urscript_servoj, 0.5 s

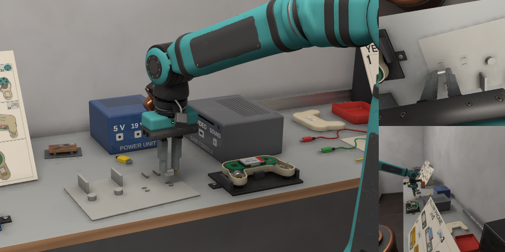R joints -18 -9 120 -1 65 11, 532 147 52, 5 0 -100, -12 99 0, 18. Camera -591 572 542, 87 -37 -32, -39 -92 1
servoj([-0.3088, -0.1557, 2.0994, -0.0144, 1.1431, 0.1987])
rq_move(214)

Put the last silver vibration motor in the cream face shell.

servoj([-0.3087, -0.1571, 2.0958, -0.0145, 1.1481, 0.1985])
rq_move(219)
